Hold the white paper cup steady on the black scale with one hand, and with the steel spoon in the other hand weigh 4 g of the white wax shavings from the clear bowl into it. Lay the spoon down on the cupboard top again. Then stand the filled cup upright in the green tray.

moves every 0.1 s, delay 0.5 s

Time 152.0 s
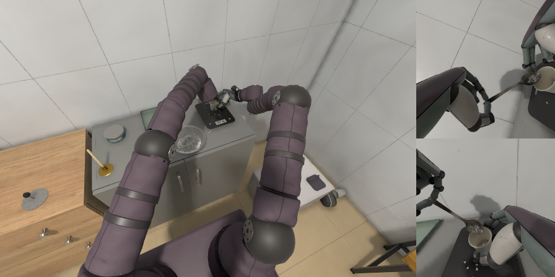C550 R506664446427567488483500599040t515512640i524567641m506567641r491533567l478533560e557580348 L482635447453572551470541414000t517469621i517451623m507463569r491465561l478466555e467589313

L499498496500500500500m500501501r500501501l500500501
L494494489499497499500m500501502r500501502
L489490479497493498500l500501502
L480489465495488497500e506460480
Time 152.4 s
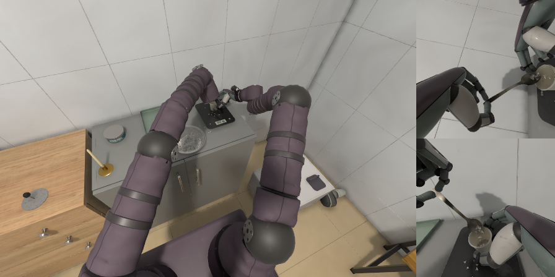C550 R506664446427567488483500599040t515512640i524567641m506567641r491533567l478533560e557580348 L485633450449564558456538419000t517469621i517451623m507463569r491465561l478466555e468590313

L474492452493483496500
L468497444492480495500
L465500439492479495500i501503498
L464503437491478495500t501497499m500499499r500500499l500499499
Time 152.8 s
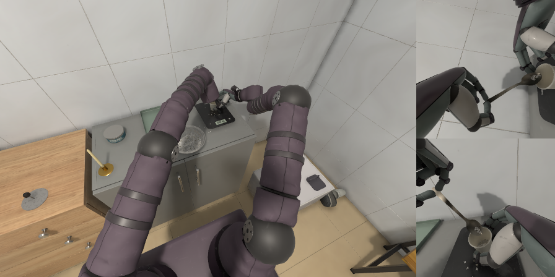C550 R506664446427567488483500599040t515512640i524567641m506567641r491533567l478533560e557580348 L484632448449564557456537418000t517469621i517451623m507464571r491466562l478466555e468586311

L464505436491478495500i501504498m500499498r500499498l500499498
L465505436491478495500
L466505436491478496500e493471476
L467505436490478496500e492474477
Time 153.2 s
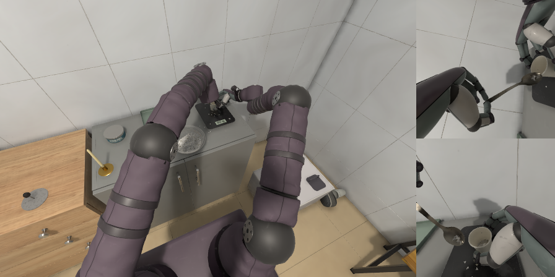C550 R506664446427567487483500599040t515512640i524567641m506567641r491533567l478533560e557580348 L477630434443570544471534410000t517469621i517451623m507464571r491466563l478467557e470571303

L467505436490478495500e490476478
L467504436490478495500
L468505436490478495500
L470510439490479495500
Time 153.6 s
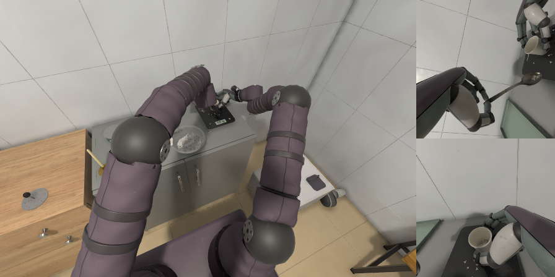C550 R506664446427567487483500599040t515512640i524567641m506567641r491533567l478533560e557580348 L466632415440576525494527404000t517469621i518451623m507463569r491465561l478466555e468560294

L473518442490479495500
L475529448491479495500
R499499499 L479537455491479496500e498504506
L484539466493483497500
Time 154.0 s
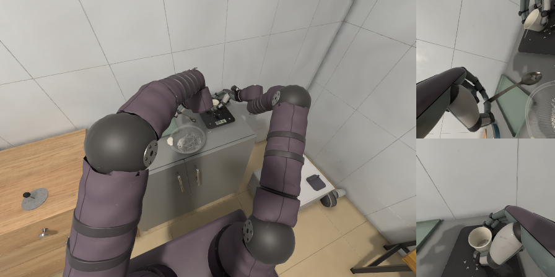C550 R506664446427567487483500599040t515512640i524567641m506567641r491533567l478533560e557580348 L456634394441580504517517403000t517469621i518451623m507463569r491465561l478466555e465552287

L489536477494488498500
L494528486
L496519493t500498499i500502498
L499511496m500500501r500500501l500500501
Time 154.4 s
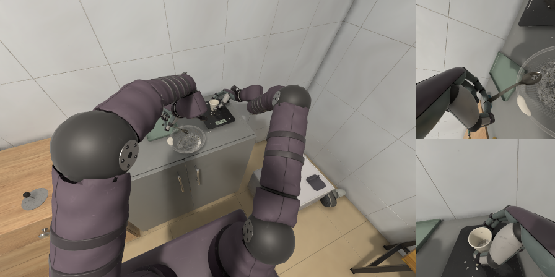C550 R507664446427567488483500599040t515512640i524567641m506567641r491533567l478533560e557580348 L449640376447583484538507408000t517469621i518451623m507463569r491465561l478466555e462549285

Lt500499500m500501502r500501502
Ll500501501
hold
hold
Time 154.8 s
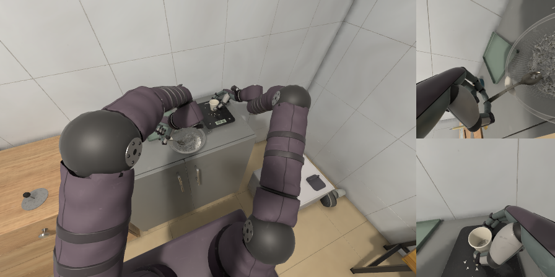C550 R506664446427567488483500599040t515512640i524567641m506567641r491533567l478533560e557580348 L445651368451583473550501413000t517469621i518451623m507463569r491465561l478466555e462552288

hold
hold
hold
hold
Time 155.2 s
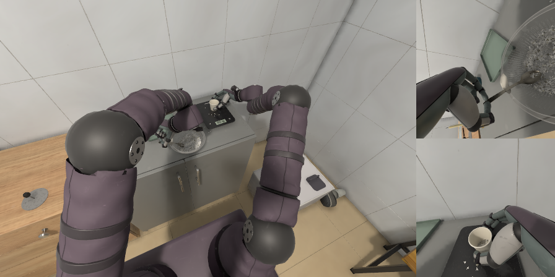C550 R506664446427567488483500599040t515512640i524567641m506567641r491533567l478533560e557580348 L445653368451583472550500413000t517469621i517451623m507465571r491466563l478466556e463552289

hold
hold
hold
hold
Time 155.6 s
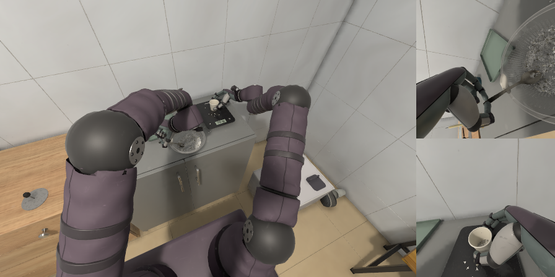C550 R506664446427567488483500599040t515512640i524567641m506567641r491533567l478533560e557580348 L445653368452583472550500413000t517469622i517451622m507465571r491466563l478467556e463552289

hold
L502502500502499497500
L504504501503499495500
L508508503505499491500
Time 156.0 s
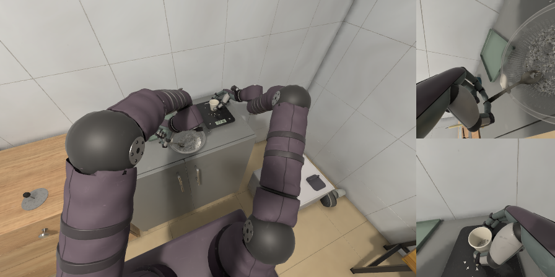C550 R506664446427567488483500599040t515512640i524567641m506567641r491533567l478533560e557580348 L445653368452583472550500413000t517469622i517451622m507465571r491466563l478467556e463552289

L511511505507500488500
L513513506508500487500
L514513506508500487500
L515511507506500489500
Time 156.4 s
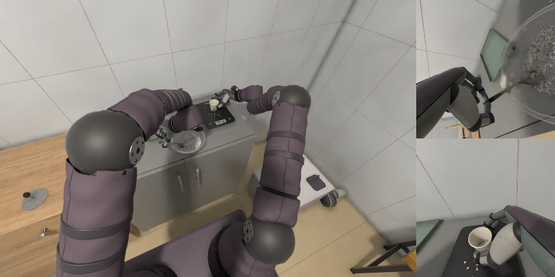C550 R506664446427567488483500599040t515512640i524567641m506567641r491533567l478533560e557580348 L446654368453584473550500414000t517469622i517451622m507465571r491466563l478467556e462552289

L515508507505500491500e500503503
L513505506504500493500e501503502
L511503505504500493500t501498499i500502500m500500501l500500501e500501501
L507501503506500489500e492496497
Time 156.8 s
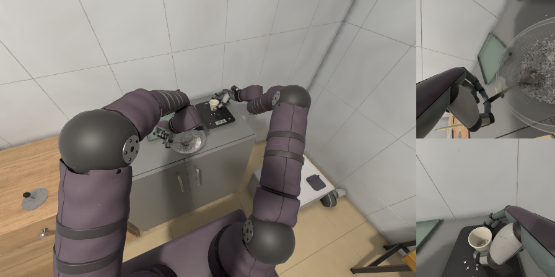C550 R506664446427567488483500599040t515512640i524567641m506567641r491533567l478533560e557580348 L450658370463590478551500414000t517470622i517451622m507465571r491466563l478467556e460552289

L504500502508500485500e483491493
L501497500511500481500
L500493500512500479500
L498493498513500478500
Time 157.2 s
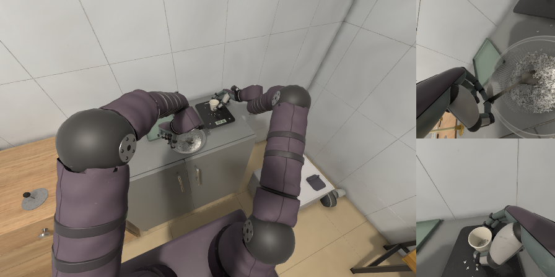C550 R506664446427567488483500599040t515512640i524567641m506567641r491533567l478533560e557580348 L455661373471594483551500414000t517470622i517451622m507465571r491466563l478467556e460552289

L495494497512500479500
L495497496511500481500
L496500496509500484500
hold
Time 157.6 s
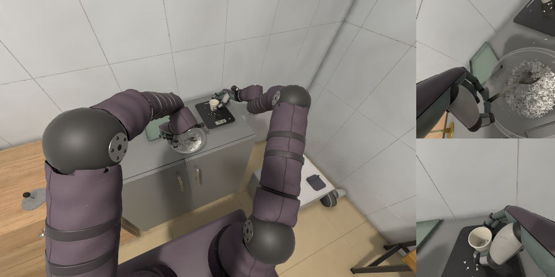C550 R506664446427567488483500599040t515512640i524567641m506567641r491533567l478533560e557580348 L457661374486599492551500414000t517469622i517451623m507465572r491466563l478467557e454549286

hold
hold
L499499499501500499500
hold
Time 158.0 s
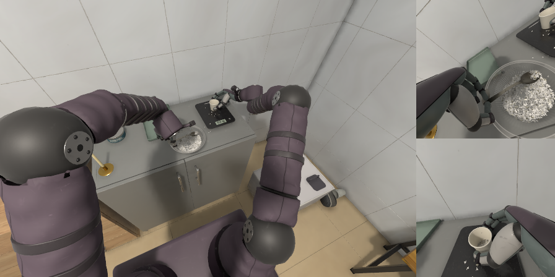C550 R506664446427567488483500599040t515512640i524567641m506567641r491533567l478533560e557580348 L457659375507600504551500414000t517469621i517451623m507465572r491466563l478467557e445545282

hold
hold
L503496506500499500500
L508493514500498500500
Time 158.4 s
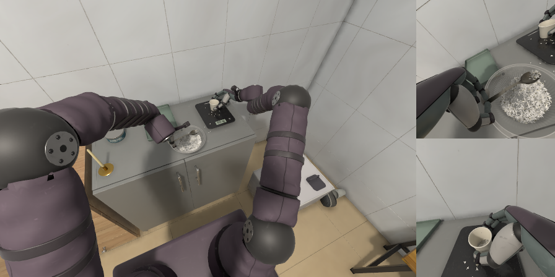C550 R507664446427567488483500599040t515512640i524567641m506567641r491533567l478533560e558580348 L457660375514599508551500414000t517469621i517451623m507465572r491466563l478467557e444545281

L515488527500496499500
L520485537501495499500e509514520
L524484546501494498500e514519525
L527487550502494498500e518524529
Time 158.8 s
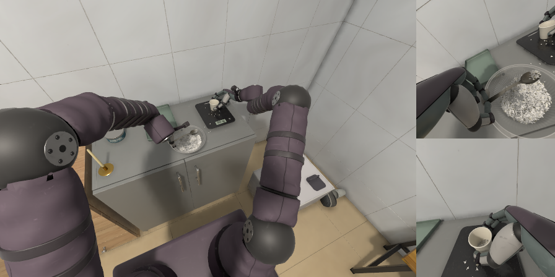C550 R507664446427567488483500599040t515512640i524567641m506567641r491533567l478533560e557580348 L457660375514599508551500414000t517469621i517451623m507465572r491466563l478467557e444545281

L528490553502493498500
L528493553502493498500
L529495554502493498500
L529497554502493498500
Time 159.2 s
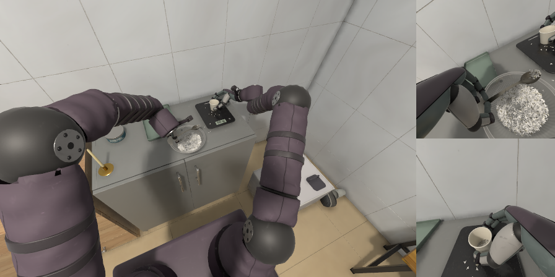C550 R506664446427567488483500599040t515512640i524567641m506567641r491533567l478533560e557580348 L461657383514599509554500416000t517469621i517451623m507465572r491466563l478467557e446548286

L529500554502493499500e517552539
L529502553502493499500t500497499i501503498m500499500l500500499e514560540
L525504549502494499500m500499498r500499499l500499498
L521503542502496500500r500499498
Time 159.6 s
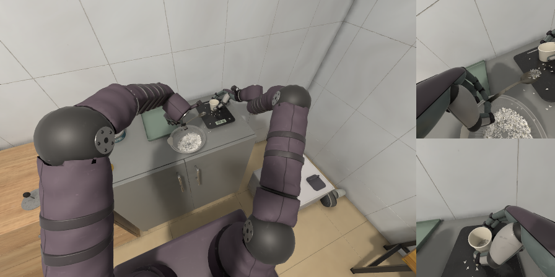C550 R506664446427567488483500599040t515512640i524567641m506567641r491533567l478533560e557580348 L470654400515598511560500420000t517469621i517451623m507465572r491466563l478467557e451558296

L512500532503500503500i500504498
L504495522504506508500e508532513
L497491516505511513500i500503498m500500499l500500499
L493489513505514517500t500498499i500502498m499500500l499500500
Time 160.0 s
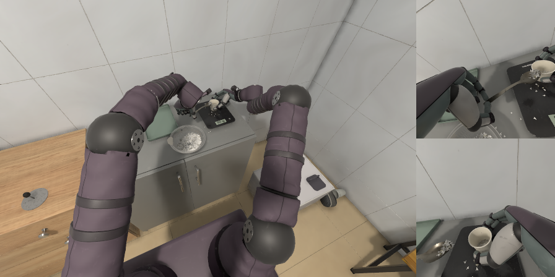C550 R506664446427567488483500599040t515512640i524567641m506567641r491533567l478533560e557580348 L479654417515598513566500425000t517469621i517451623m507464571r491466563l478467556e456574308

L493487513505516519500m500500501r500501501l500500501
L494486513505517519500i501503498
L495486514505517520500t501497499
L496485514505517520500i501504498m500500499r500499499l500500499
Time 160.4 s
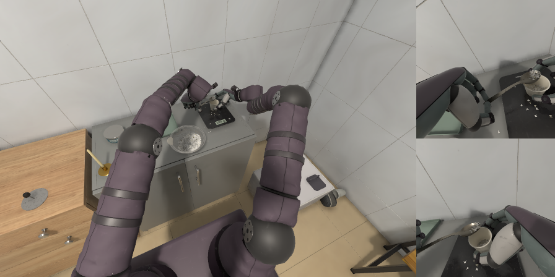C550 R506664446427567488483500599040t515512640i524567641m506567641r491533567l478533560e557580348 L482654427511598515565504424000t517469621i517451623m507464570r491465561l478466555e459586313

L498485514505517520500
L500485513505517520500t500497499
L501484513505517520500
L503485512505517520500
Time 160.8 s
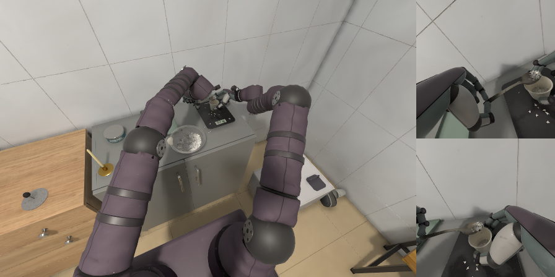C550 R506664446427567488483500599040t515512640i524567641m506567641r491533567l478533560e557580348 L479651432495598519549519415000t517469621i517450623m507464570r491466562l478466556e461588313

L504485512505517520500
L505485511505517519500
L507485511505517519500
L508485511505517519500
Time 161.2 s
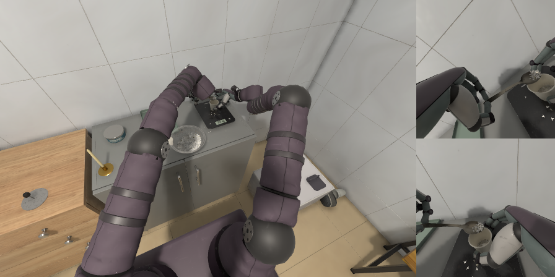C550 R506664446427567488483500599040t515512640i524567641m506567641r491533567l478533560e557580348 L478646437478594526527531409000t517469621i518451623m507464569r491465561l478466555e463589314

L510485510505517520500
L511486509505517520500
L513486508505517520500
L513487507504517519500
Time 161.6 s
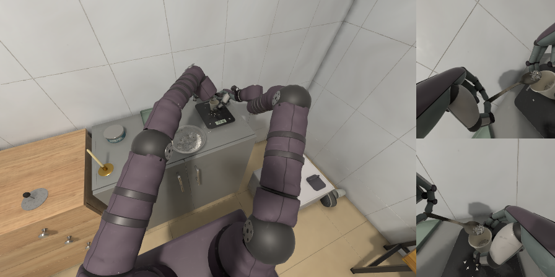C550 R506664446427567488483500599040t515512640i524567641m506567641r491533567l478533560e557580348 L478642442464587535503539408000t517469621i518451623m507464569r491465561l478466554e465589313

L513489506504515517500
L510491504503512514500
L507494502503508509500
L502495498501504504500
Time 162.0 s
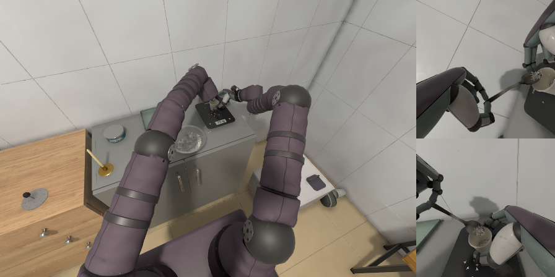C550 R506664446427567488483500599040t515512640i524567641m506567641r491533567l478533560e557580348 L481637446454576546478541411000t517469621i518451623m507464569r491465561l478466554e467590313

L494494490499498499500t500498499i500502498
L485491479497493495500m500500501r500501501l500500501
L476492464495487492500i500502499m500500502r500501502e499457481
L468497452492484490500l500501502e498449475
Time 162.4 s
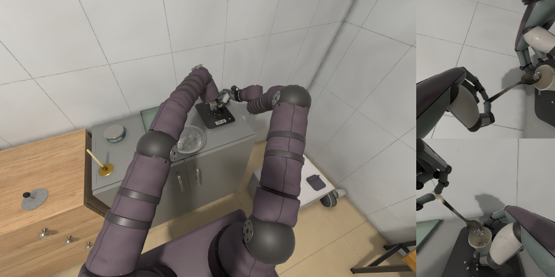C550 R506664446427567488483500599040t515512640i524567641m506567641r491533567l478533560e557580348 L485633449450565556458538418000t517469621i518451623m507464569r491465561l478466554e468590313

Rt500501500 L464502443491481488500
Rt500499500i500501500m500501500 L461506439490480488500i501503498
R499498499t500496500i500504500m500504500 L461509437490479487500i501504498r500500499l500499499
Rt500495500i500505500m500505500 L461510435490479487500t501497499m500500499r500499498l500499498
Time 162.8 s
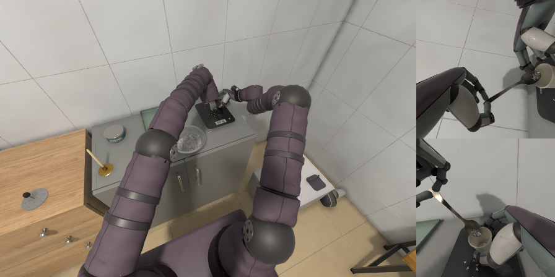C550 R506664446427567487483500599040t515512640i524567641m506567641r491533567l478533560e557580348 L483632446449566555459537417000t517469621i517450623m507464569r491466561l478466555e467582310

Ri500505500m500505500 L462510434490479487500m500500498
Rt500500499i500504500m500504500r500499501l500499501 L463510434490479487500
R500498498t500501500r500499502l500499502 L465510433490479487500e479470474
Rr500499502 L466511433489480487500e478472474
